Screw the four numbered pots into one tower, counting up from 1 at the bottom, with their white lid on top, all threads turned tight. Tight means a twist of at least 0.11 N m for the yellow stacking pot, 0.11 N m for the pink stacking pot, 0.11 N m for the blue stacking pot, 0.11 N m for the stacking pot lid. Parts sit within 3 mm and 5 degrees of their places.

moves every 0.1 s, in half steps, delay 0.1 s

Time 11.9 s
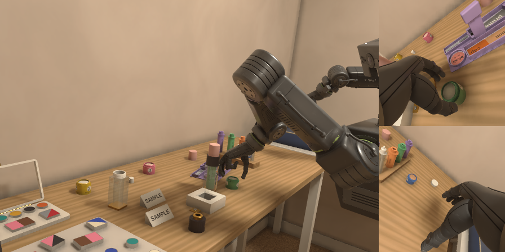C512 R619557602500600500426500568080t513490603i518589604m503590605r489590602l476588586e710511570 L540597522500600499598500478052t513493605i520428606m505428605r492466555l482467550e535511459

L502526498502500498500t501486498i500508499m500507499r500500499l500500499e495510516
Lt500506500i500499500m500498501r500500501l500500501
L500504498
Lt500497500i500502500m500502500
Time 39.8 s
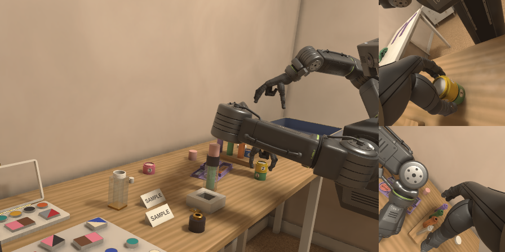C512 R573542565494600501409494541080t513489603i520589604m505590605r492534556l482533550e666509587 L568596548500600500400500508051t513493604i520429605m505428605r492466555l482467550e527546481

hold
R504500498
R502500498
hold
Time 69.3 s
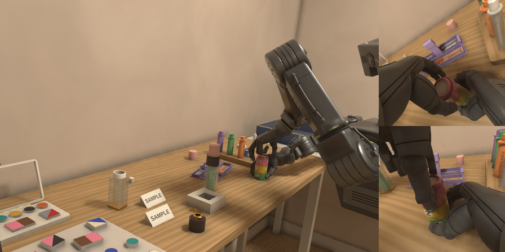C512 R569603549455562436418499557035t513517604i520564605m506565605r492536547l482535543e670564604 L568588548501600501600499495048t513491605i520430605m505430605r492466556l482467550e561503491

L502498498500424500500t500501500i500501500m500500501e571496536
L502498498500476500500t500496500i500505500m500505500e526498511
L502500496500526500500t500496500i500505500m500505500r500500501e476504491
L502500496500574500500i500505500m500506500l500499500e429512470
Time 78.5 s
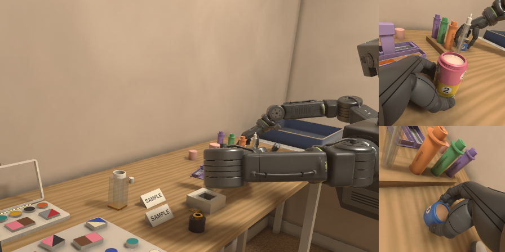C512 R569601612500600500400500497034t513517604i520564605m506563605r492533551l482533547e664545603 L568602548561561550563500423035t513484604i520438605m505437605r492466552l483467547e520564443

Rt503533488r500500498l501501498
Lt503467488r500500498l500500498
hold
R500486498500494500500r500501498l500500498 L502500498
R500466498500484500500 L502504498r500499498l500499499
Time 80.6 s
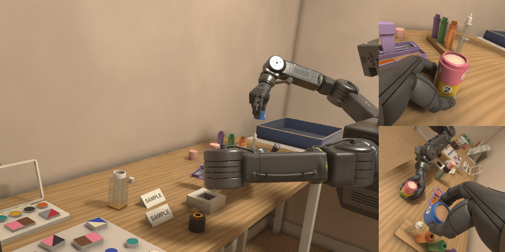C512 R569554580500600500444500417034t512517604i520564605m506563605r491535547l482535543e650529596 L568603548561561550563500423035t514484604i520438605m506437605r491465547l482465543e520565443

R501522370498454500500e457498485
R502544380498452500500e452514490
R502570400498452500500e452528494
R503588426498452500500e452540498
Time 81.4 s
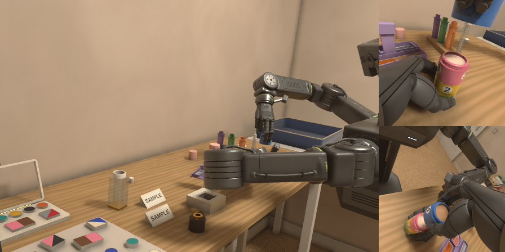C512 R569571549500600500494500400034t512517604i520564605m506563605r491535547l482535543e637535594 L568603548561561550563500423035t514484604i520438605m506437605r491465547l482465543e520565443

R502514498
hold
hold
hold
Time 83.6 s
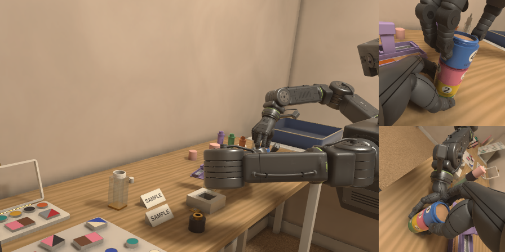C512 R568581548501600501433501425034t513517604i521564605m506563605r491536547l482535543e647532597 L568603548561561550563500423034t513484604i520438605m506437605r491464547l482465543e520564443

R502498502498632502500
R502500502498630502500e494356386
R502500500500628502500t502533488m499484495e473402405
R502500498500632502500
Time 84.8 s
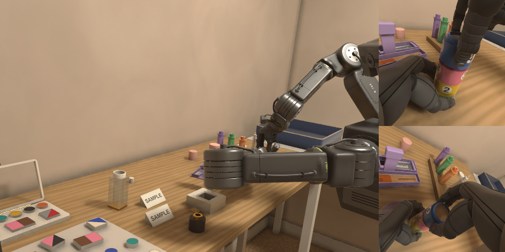C512 R568581547500600500489500599035t512516604i521564605m505563605r491536547l482535543e630498556 L568603547561561550563500423034t513484604i520438605m506437605r491464547l482465543e520564443

R500500498500602500500t501499500i500502500m500502500e452502400
R500500498500556500500t501499500i500502500m500502500
R500498498500504500500t501498500i500503500m500503500e496500488
R502500498498450498500t500491500i499507500m500508500r500499503l500499503e516502551
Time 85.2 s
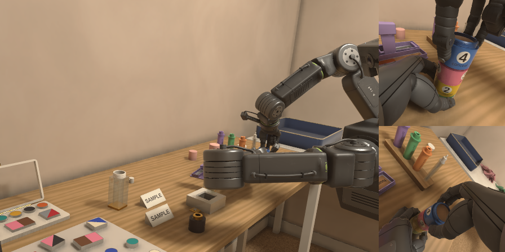C512 R568581547500600501540499592040t512513604i521566605m505566605r491536547l482535543e621498542 L568603547561561550563500423034t513484604i520438605m506437605r491464547l482465543e520564443

R504500498498406498500t500493500i499506500e537502591
R504498500498380500500t500496500i499502500m500503500r500498504l501498503
R502498500498366502500m500499500r500499504l501499503e571492590
R502498500498360502500i500499500r500499504l500499503e578508607
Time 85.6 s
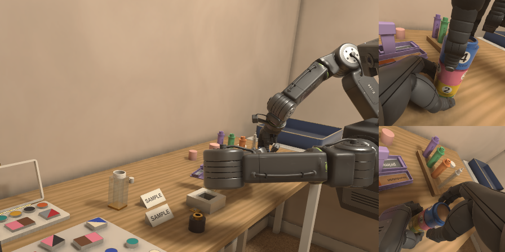C512 R568581547501600500491500600053t513507604i520572605m505573605r491534551l482533546e626498552 L568603548561561550563500423034t513484604i520438605m506437605r491464547l482465543e520564443

R502498502500360500500r500500504l500500502
R502498504500360500500r500500502
R502498506500360502500l500500501
R502498504498358502500
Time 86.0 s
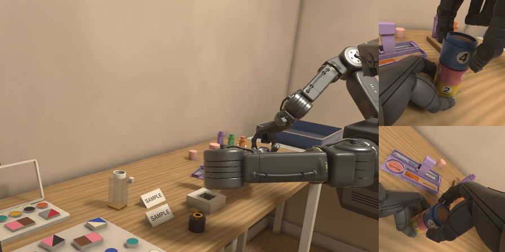C512 R568581548501600500423501563052t513507604i520571605m505572605r492534555l482533549e639500569 L568603547561561550563500423034t513484604i520438605m506437605r491464547l482465543e520564443

R502496502498358502500
R502496502498360502500
R500496500498360502500
R500498500498360502500
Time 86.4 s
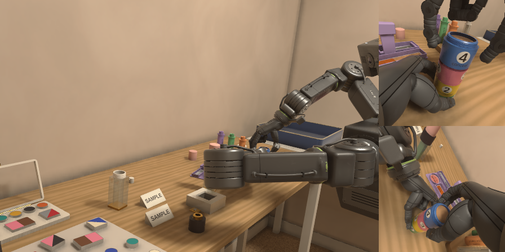C512 R568581548502600501401502489052t513507604i520571605m505572605r492534555l482533550e651512587 L568603548561561550563500423034t513484604i520438605m506437605r491464547l482465543e520564443

R500498498496360502500t500501500i500499500e474626557
R502500498494358500500t500504500i500498500m500498500
R502498498494358500500t501512500i500495500m500495500r500500499l501500499e426598513
R502498498494370500500t500501500i500499500m500499500r500500501l501500500
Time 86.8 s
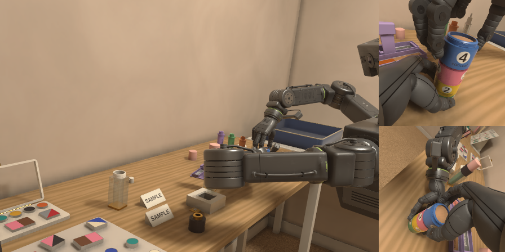C512 R568581548501600502438502422048t513509604i520570605m505570605r492534555l482533550e649531597 L568603548561561550563500423034t513484604i520438605m506437605r491464547l482465543e520564443

R500498500494392500500t500511499i500494500m500494499r500500499
R500498498496426500500t499498500i500499500m500499500r500500501l500500501
R500500498498458500500e466510487
R502500498t499496500i500502500
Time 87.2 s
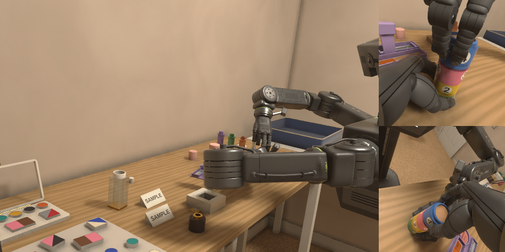C512 R568581548499600500491500400040t513513604i520566605m505566605r492534555l482533550e638542596 L568603548561561550563500423035t513484604i520438605m506437605r491464547l482465543e520564443

Ri500501500
hold
hold
R502498500500524500500t500504500i500497500m500497500
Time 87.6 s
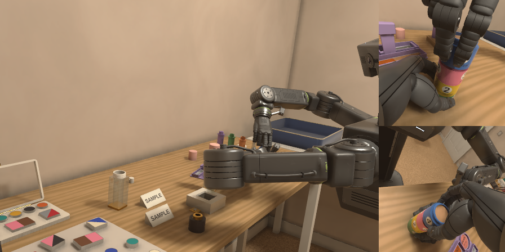C512 R568581548500600500495500400044t513511604i520567605m505567605r492534556l482533550e636542595 L568603548561561550563500423034t513484604i520438605m506437605r491464547l482465543e520565443

R502498498500550500500t500505500i500495500m500495500
R502498498500586500500t500505500i500495500m500495500e561470516
R502498498500612500500t500499500i500495500m500495500
R502498500500630500500t502512498i499495499m500496499r500500499l500500499e576422499
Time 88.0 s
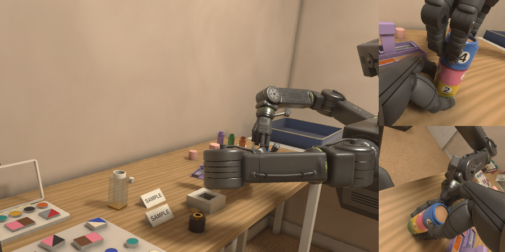C512 R568581548500600501465501406038t512513605i520563605m505563605r492534556l482533550e641540597 L568603548561561550563500423034t513484604i520438605m506437605r491464547l482465543e520564443

R502498502500638502500t503526494i499490498m500490497r500500497l501500498
R502498502500640502500t504536488i498485496m499486494e546370452
R502498502498640502500i498484496l501500498
R500498502498640502500t504534488i498482495m499483494r500500498l501500498
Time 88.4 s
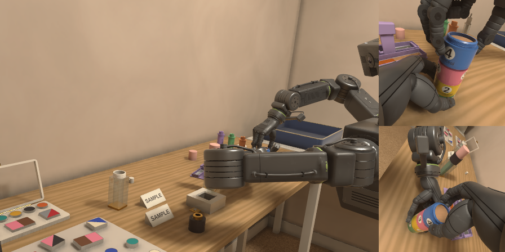C512 R568581548501600502410502457034t513515604i520563605m505562605r492534553l483533548e652525595 L568603548561561550563500423034t513484604i520438605m506437605r491464547l482465543e520564443

R500498502498640502500r500500498e466386399
R500498500500642504500r500500498l500500498
R500498500502642504500t503531489i498484496m500485495r500500498l500500498
R502498498502644504500t502529491i498485497m500487496r500500498e415460407
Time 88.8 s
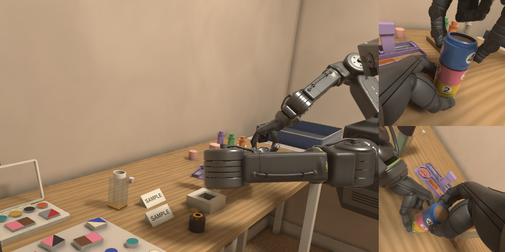C512 R568581548501600499406502533034t513515604i520562605m504562605r492533551l483533546e648505580 L568603548561561550563500423034t513484604i520438605m506437605r491464547l482465543e520564443

R502498496502644502500t502526492i498486497m500488496r500500498l500501498e409472403
R502498494502644500500t502525493i498487497m500489496r500501498e408484399
R502498494502642500500t502523494i499488497m501490497e410492395
R500498494502642500500t503522495i499489498r500501499l500501499
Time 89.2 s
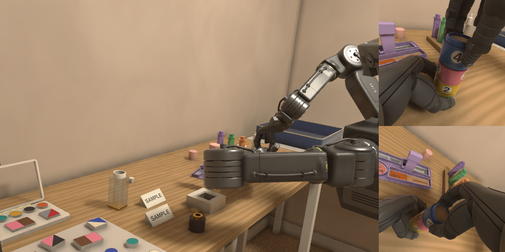C512 R568581548500600499459501591035t512515604i520562605m505562605r492534549l482534544e635499564 L568603548561561550563500423034t513484604i520438605m506437605r491464547l482465543e520564443

R500498496502636500500t502517497i499492499m500493498e428502394
R502500498500616498500t501506499i499497499m499497499e444500392
R502498498500588500500t501500500i499501500m499500500l500499501e462496399
R502498496498536500500t501499500i500502500m500501500r500499501e484498453
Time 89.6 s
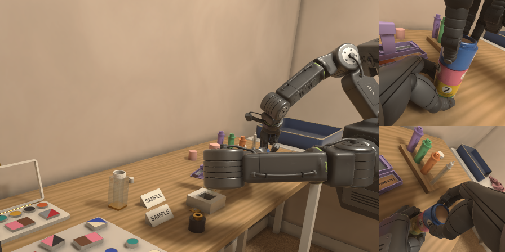C512 R568581548500600501530499596036t511514604i520563605m505563605r492534548l482534543e623498548 L568603548561561550563500423034t513484604i520438605m506436605r491464547l482465543e520564443

R502498496498484500500t501499500i500502500m500502500e504500512
R504500496498432498500t501498500i500502500m500502500e523506577
R504500498500394500500t501494500i500505500m500505500r500500501l500500501
R502500500500372500500t501493500i500507500m500508500r500500502
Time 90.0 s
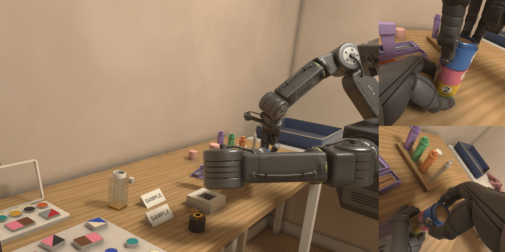C512 R568581548501600500520500598041t512512604i520566605m505565605r492533549l482533544e623498545 L568603547561561550563500423034t513484604i520438605m506437605r491464547l482465543e520564443

R502498500500362502500t501496500m500505500r500501504l500500503
R502498500498360500500i500502500e578520615
R502498502498360500500m501500500r500500503
R502500504498360500500t500501500l500500501
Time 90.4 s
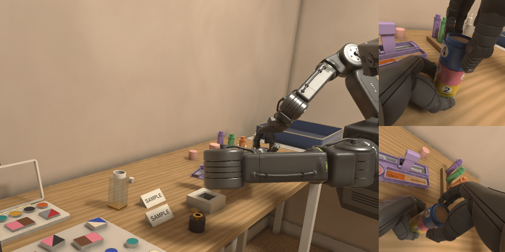C512 R568581547501600500446500584052t513507604i520572605m505571605r492534553l482533547e633498561 L568603547561561550563500423034t513484604i520438605m506437605r491464547l482465543e520564443

R500498506498360502500r500500502l501499503e586560615
R500498502500360502500
R500498502500360502500
R502498500498360502500
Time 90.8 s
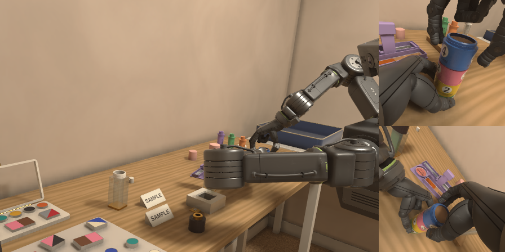C512 R568581548502600500402501521051t513507604i520571605m506571605r492534555l482532550e647506580 L568603548561561550563500423034t513484604i520438605m506437605r491464547l482465543e520564443

R502498500498360502500
R502498500496360502500
R502500498496358502500t500502500i500498500m500498500e466626551
R500500498494358500500t500506500m500497500
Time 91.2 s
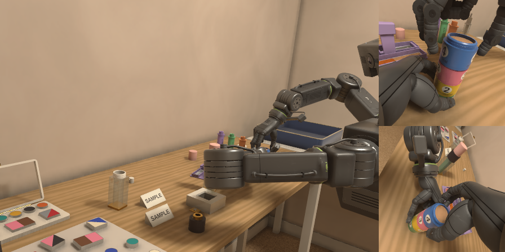C512 R568581548501600502416502445051t513507604i520571605m506571605r492534555l482532550e652523594 L568603548561561550563500423034t513484604i520438605m506437605r491464547l482465543e520564443

R500500496494360500500t500502500
R500498498494378500500t500505500i500498500m500497500e420564491
R502498498494408500500t501514498i500492499m500493498r500500498l500501499
R502498498496462500500t500504500i500496500m500495500r499500500l500501500
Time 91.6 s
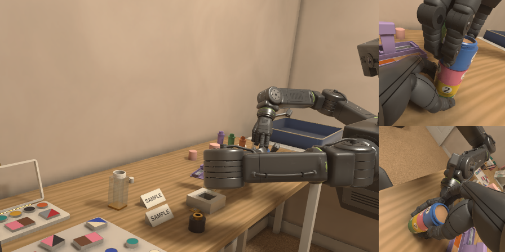C512 R568581548500600501476501403043t513512604i520569605m506568605r492534555l482532550e641539597 L568603548561561550563500423034t513484604i520438605m506437605r491464547l482465543e520564443

R502500498498518500500t500498500i500495500m500495500
R502498498502572500500t500508499m500497500r500500501e548470510
R502500498502610500500t501524494i499490498m499492497r500500498l500500498
R504500500500630500500t503535488i498486496m499487495e576418497
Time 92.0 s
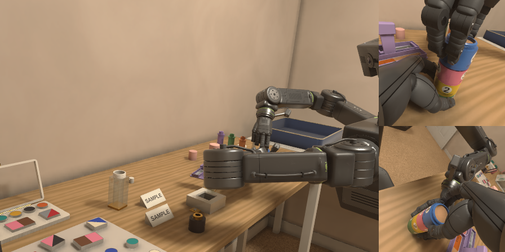C512 R568581548500600501465501406037t513514604i520564605m506564605r492534555l482533550e641540597 L568603548561561550563500423034t513484604i520438605m506437605r491464547l482465543e520564443

R502498502498638502500t504534488i498485496m499486495 Lt502467489
R500498502498638502500t504534488i498483496m500485495r500500498l501500498
R500498502498638502500r500500498
R500498502498638502500r500500498l501500498e491368408
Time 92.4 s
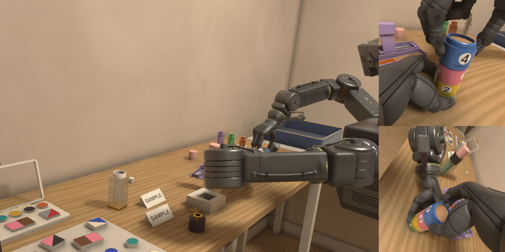C512 R568581548501600501410501457034t513516604i520564605m505563605r492534552l482533547e652525595 L568603548561561550563500423034t513484604i520438605m506437605r491464547l482465543e520564443

R500498502498640502500r500500498l500500498
R500498500500642502500
R500498500502644504500r500500498l500500498e426430393
R500500498502642504500e415458407
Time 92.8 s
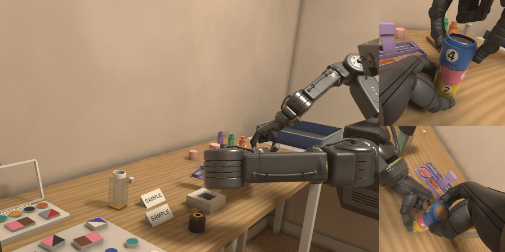C512 R568581548502600500406502533034t513516604i520564605m505563605r492534550l482533545e648505580 L568603548561561550563500423035t513484604i520438605m506437605r491464547l482465543e520564443

R502500496502636504500
R502500496502620502500r500501499l500501499e421486419
R502500498502602500500
R500498498502588500500e445492428
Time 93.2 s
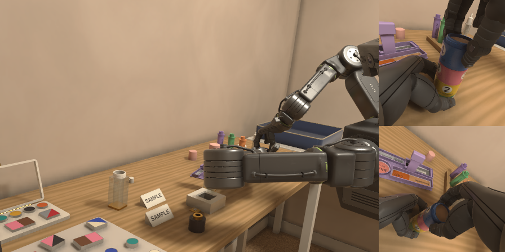C512 R568582548500600500452500588034t512516604i520563605m505563605r492534548l482534544e635499565 L568603548561561550563500423035t513484604i520438605m506437605r491464547l482465543e520564443

R500498498500580500500
R502498498500578500500t506534487r500501499l500501499
R502500498500578500500e456510456
R502500500500580500500e460504441
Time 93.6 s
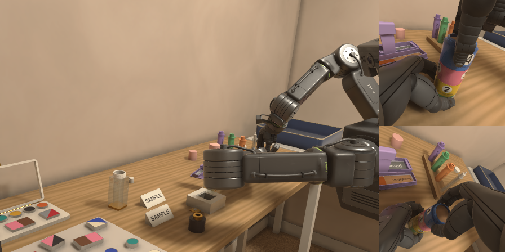C512 R568582548500600500496500600034t509516604i520563605m506564605r492535548l482535543e627499555 L568603548561561550563500422034t513484604i520438605m506437605r491464547l482465543e520564443

R502498500500578500500t510534488m499484495e465498425
R502498498500560500500e476496433
R502498500500540500500t513534487e484498453
R502500502500488500500e503502518 L502500500500500500500
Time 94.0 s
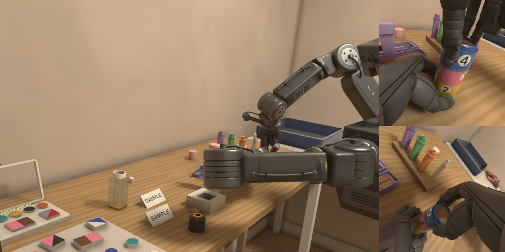C512 R568582548500600500534500594033t505517604i521562605m506564605r492536547l482535542e622499545 L568602548562561550563500422034t512484604i520438605m506436605r491464547l482465543e520564443

Rt517534487m498483494
hold
hold
Lt505468489m498520493
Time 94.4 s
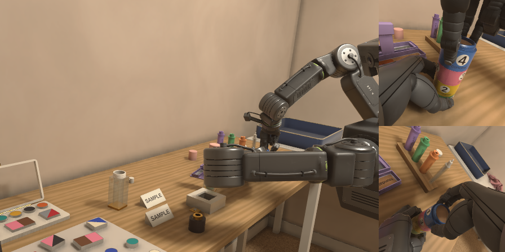C512 R568582548500600500527500596034t509516604i520562605m505563605r492536547l482535542e622499547 L568602548562561549562500422034t511484604i520437605m506436606r491464547l482465543e520564443

Rt509522494i498490498m500490497 Lt503480495i499511498m499512496
R504498500t501504500i500498500m500498500 Lt500497500i500502500m500502500
Rt500499500i500501500m500501500 Lt500501500i500499500m501499500
Rt500499500i500501500m500502500 Lt500502500i500499500m500499500
Rt501499500i500502500m500502500 Lt500501500i500498500m500498500
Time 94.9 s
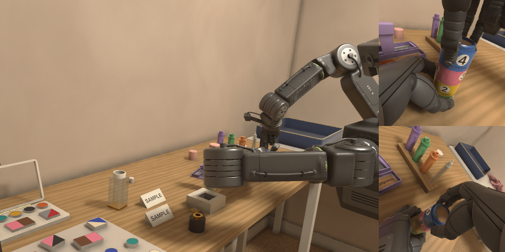C512 R568582548500600500526500596037t508514604i521563605m505564605r492536547l482535542e622499547 L568602548562561549562500422037t511485604i521436606m506434606r491464547l482465543e520564443

Rt500498500i500502500m500503500 Lt500502500i500498500m500498500
R502500500t502494500i499506500m500505500r500500501l500499502 Lt501506500i499495500m500496500r500501502l500500501
Rt503496500i499505500m500503500r500499503 Lt501504500i499497500m500498500r500501503l500501503
Rt503498500i499502500m501500500r500497504l501498505 Lt501502500i500499500m499500500r500503504l501502504
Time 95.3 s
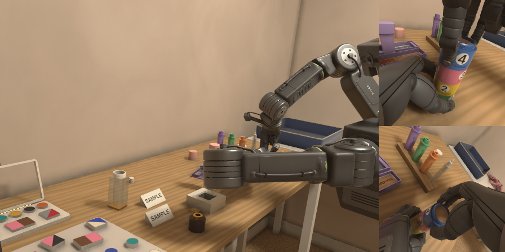C512 R568582548500600500527500596043t509511604i521567605m505568605r492536547l482535543e622499547 L568603548562561550563500422043t511488604i520433606m506432606r491464547l482465543e520564443

Rt502501500i500499500r500499505l500499503 Lr500501505l501501504
R504488500500496500500t501499500i500501500m501502500 L502498500t501503500i500497499m500498499
R504464500500488500500t501499500r500500502l500500501e524484497 L502494500r500499503l500500502
R502434508500478502500t501496500i500504500m500504500r500500503l501500503e544470498 L502492500i500497500r500500502
